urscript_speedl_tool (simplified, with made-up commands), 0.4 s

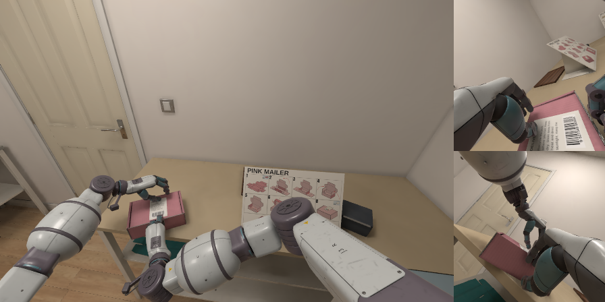R -286 691 480, -18 70 69, -20 -71 68, 31, tips 21 32 153, 30 84 155, 6 85 154. L -317 638 642, 37 89 28, -69 47 -56, 25, tips 23 -38 152, 30 -84 155, 6 -83 155. Base. Camera 1543, 0 52 86, 100 0 0

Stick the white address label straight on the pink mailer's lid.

right: speedl(in_tool([-0.007, 0.004, 0.004, 0.00, 0.00, 0.00]), a=5)
right: rq_move(188)
right: set_thumb([0.000, 0.000, 0.000])
right: set_index([0.000, 0.000, 0.000])
right: set_middle([0.000, 0.000, 0.000])
left: speedl(in_tool([-0.002, -0.007, -0.016, 0.00, 0.00, 0.00]), a=5)
left: rq_move(180)
left: set_thumb([-0.004, 0.010, 0.003])
left: set_index([0.000, 0.000, 0.000])
left: set_middle([0.000, 0.000, 0.000])
set_base([0.000, 0.000, 0.000])
